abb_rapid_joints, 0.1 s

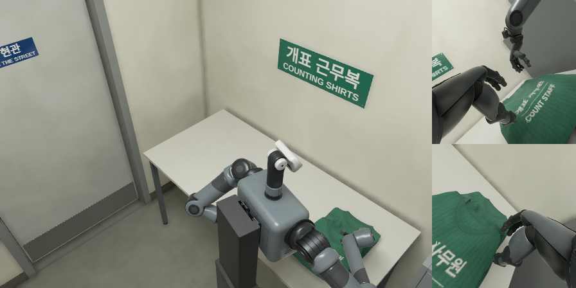R joints 16 61 -51 125 24 -51 43, 483 -142 155, 1 2 -100, 89 46 2, 55, tips 17 11 124, 27 82 125, 6 83 124, -16 83 121. L joints -52 25 -52 135 75 26 -93, 271 7 148, 65 -15 -74, -72 18 -67, 66, tips 16 -5 124, 27 -87 125, 6 -88 125, -16 -88 121. Torso joints 793. Base. Camera -532 -728 1668, 33 68 -65, 89 -46 -4
T_ROB_R: MoveAbsJ [16.2,60.9,-51.1,125.0,23.7,-50.9,43.1], vmax, fine, tool0;
T_ROB_R: g_MoveTo 54.8;
T_ROB_R: Set_thumb [16.6,11.2,123.8];
T_ROB_R: Set_index [26.8,82.2,124.7];
T_ROB_R: Set_middle [5.6,82.9,124.4];
T_ROB_R: Set_ring [-15.8,82.7,121.4];
T_ROB_L: MoveAbsJ [-51.6,25.1,-52.0,134.6,75.4,26.0,-92.8], vmax, fine, tool0;
T_ROB_L: g_MoveTo 65.8;
T_ROB_L: Set_thumb [16.3,-5.3,123.7];
T_ROB_L: Set_index [27.3,-87.4,124.9];
T_ROB_L: Set_middle [5.6,-88.0,124.6];
T_ROB_L: Set_ring [-16.3,-88.3,121.2];
Set_torso [792.8];
Set_base [0.0,0.0,0.0];

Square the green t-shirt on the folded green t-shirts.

T_ROB_R: MoveAbsJ [25.8,55.6,-53.6,117.9,32.8,-58.0,40.2], vmax, fine, tool0;
T_ROB_R: g_MoveTo 54.6;
T_ROB_R: Set_thumb [16.7,10.8,123.8];
T_ROB_R: Set_index [26.8,81.9,124.7];
T_ROB_R: Set_middle [5.6,82.4,124.5];
T_ROB_R: Set_ring [-16.1,83.3,121.3];
T_ROB_L: MoveAbsJ [-51.6,25.1,-52.0,134.6,75.4,26.0,-92.7], vmax, fine, tool0;
T_ROB_L: g_MoveTo 65.7;
T_ROB_L: Set_thumb [16.4,-5.4,123.7];
T_ROB_L: Set_index [27.3,-87.6,124.9];
T_ROB_L: Set_middle [5.6,-88.2,124.7];
T_ROB_L: Set_ring [-16.4,-88.5,121.2];
Set_base [-0.1,0.0,0.0];
